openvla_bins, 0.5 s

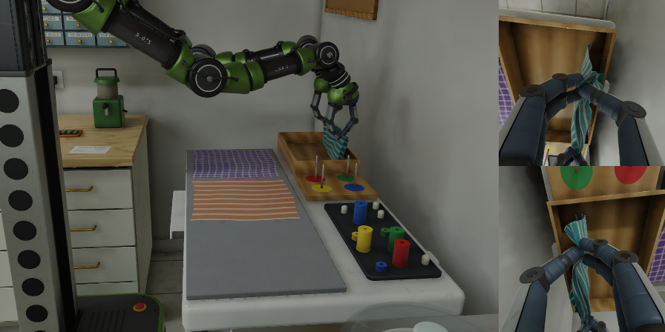R 267 -98 1443, -3 94 34, -99 1 -11, 0, tips 0 -10 146, 12 5 147, -12 6 147. L 250 -157 1603, -2 94 34, 99 -2 12, 0, tips 0 4 140, 12 -6 144, -12 -6 143. Base. Camera 513, 2 -94 -34

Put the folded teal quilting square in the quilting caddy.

110 145 132 128 128 128 0 128 128 128 128 128 128 128 128 128 109 146 132 128 128 128 0 128 128 128 128 128 128 128 128 128 128 128 128
